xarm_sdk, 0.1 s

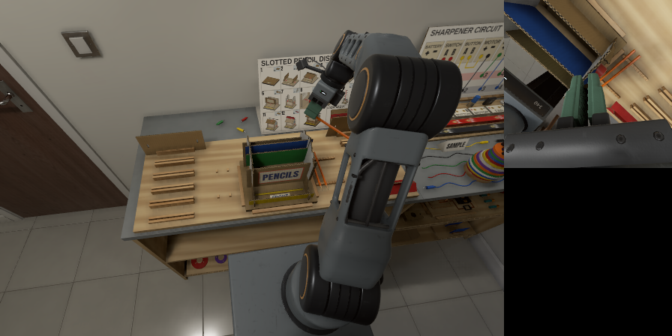R 518 -99 281, -4 33 -94, 76 -61 -24, 6. Base. Head -8 55. Camera 11 156 753, 57 -8 -82, -14 -99 0
arm.set_servo_cartesian([517.7, -98.6, 280.6, -165.7, -13.0, 47.8])
arm.set_gripper_position(51)
base.move(0.0, 0.0, 0.0)
head.move(-8.1, 54.9)

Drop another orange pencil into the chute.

arm.set_servo_cartesian([503.7, -50.1, 290.7, -169.1, -14.8, 58.9])
arm.set_gripper_position(0)
base.move(0.2, 0.0, 0.0)
